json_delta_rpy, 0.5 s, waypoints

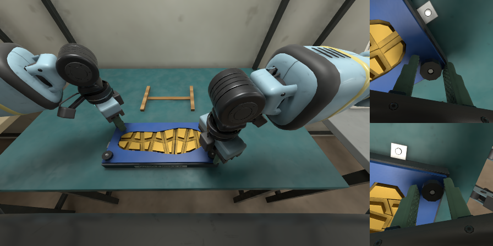R 364 -81 53, -1 -1 -100, -90 -44 1, 36. L 476 231 51, 0 0 -100, 71 71 0, 36. Base. Head 0 52. Camera 210 0 392, 62 0 -78, 0 -100 0

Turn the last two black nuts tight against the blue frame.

{"right": {"position": {"x": -1.2, "y": -0.2, "z": 1.0}, "rotation": {"roll": -0.1, "pitch": 0.0, "yaw": 14.9}}, "left": {"position": {"x": -0.4, "y": -0.5, "z": 1.7}, "rotation": {"roll": 0.6, "pitch": -0.1, "yaw": 12.3}}, "base": {"forward": 0.1, "left": -0.1, "turn_left": 0.0}, "head": {"pan": 0.4, "tilt": -0.1}}
